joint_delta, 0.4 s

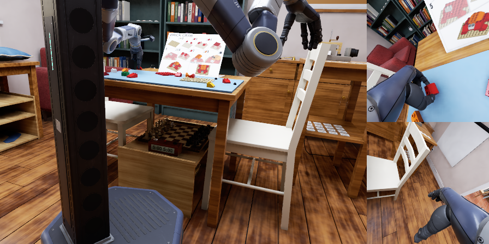R joints 60 47 -44 114 32 -106 21, 464 -343 930, 0 0 -100, 97 -26 0, 96, tips 15 -12 123, 21 106 124, 4 106 125, -13 107 122, -28 104 102. L joints 67 49 -37 58 17 -64 17, 481 658 765, 0 0 -100, -62 -78 0, 13, tips 15 -27 124, 15 -66 125, 7 -44 65, -10 -41 58, -21 -41 52. Torso joints 496. Base. Camera -354 -759 912, 63 72 -30, 76 -64 5

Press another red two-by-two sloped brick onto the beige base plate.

R500501500500500500500500 L472466468632473412561487t505460481i509541478m500499498r499498498l500499498 B500500500
